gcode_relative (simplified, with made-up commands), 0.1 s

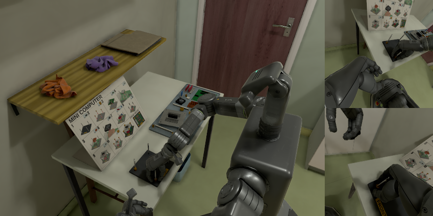R 393 88 27, -9 14 -99, 79 61 1, 11, tips 14 29 124, 15 64 126, 7 44 66, -10 41 60, -22 40 54. L 332 256 95, -42 -66 -62, -90 23 37, 20, tips 15 -29 124, 21 -64 125, 4 -64 125, -12 -65 122, -27 -67 109. Base. Camera 43 653 990, 37 -67 -64, -87 -49 0

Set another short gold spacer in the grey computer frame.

T1 G91 G1 X0.0 Y0.0 Z0.0 A0.0 B0.0 C0.0 S9.9
T1 M100 (thumb) 0.4 1.2 0.0
T1 M100 (middle) -0.5 1.1 0.2
T1 M100 (ring) 0.1 0.8 1.7
T1 M100 (little) 0.4 -1.2 1.6
T2 G91 G1 X0.0 Y0.0 Z0.0 A0.0 B0.0 C0.0 S19.5
